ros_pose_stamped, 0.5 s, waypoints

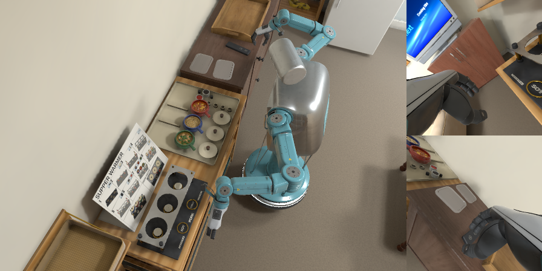R 355 -438 178, 0 0 -100, 99 16 0, 37, tips 15 21 124, 24 73 125, 7 73 125. L 256 758 151, 0 0 -100, 13 -99 0, 44, tips 15 -18 124, 24 -76 126, 7 -77 126. Base. Camera 165 1256 1579, 17 -54 -82, -94 -33 3
right_pose: {position: {x: 0.3551, y: -0.4380, z: 0.1779}, orientation: {x: 0.646, y: 0.763, z: 0.000, w: 0.001}}
right_gripper: {position: 0.0372}
right_thumb: {thumb_x: 0.0153, thumb_y: 0.0207, thumb_z: 0.1242}
right_index: {index_x: 0.0240, index_y: 0.0728, index_z: 0.1250}
right_middle: {middle_x: 0.0068, middle_y: 0.0730, middle_z: 0.1251}
left_pose: {position: {x: 0.2555, y: 0.7575, z: 0.1507}, orientation: {x: -0.998, y: -0.065, z: 0.000, w: 0.000}}
left_gripper: {position: 0.0440}
left_thumb: {thumb_x: 0.0150, thumb_y: -0.0176, thumb_z: 0.1244}
left_index: {index_x: 0.0241, index_y: -0.0763, index_z: 0.1258}
left_middle: {middle_x: 0.0065, middle_y: -0.0768, middle_z: 0.1255}
base: {forward: 0.0000, left: 0.0000, turn_left: 0.000}

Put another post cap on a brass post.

right_pose: {position: {x: 0.3551, y: -0.4381, z: 0.1778}, orientation: {x: 0.646, y: 0.763, z: 0.000, w: 0.001}}
right_gripper: {position: 0.0374}
right_thumb: {thumb_x: 0.0154, thumb_y: 0.0205, thumb_z: 0.1242}
right_index: {index_x: 0.0240, index_y: 0.0730, index_z: 0.1251}
left_pose: {position: {x: 0.3242, y: 0.6207, z: 0.1431}, orientation: {x: -0.971, y: 0.241, z: -0.001, w: -0.001}}
left_gripper: {position: 0.0442}
left_thumb: {thumb_x: 0.0151, thumb_y: -0.0174, thumb_z: 0.1244}
left_index: {index_x: 0.0240, index_y: -0.0763, index_z: 0.1257}
left_middle: {middle_x: 0.0065, middle_y: -0.0769, middle_z: 0.1255}
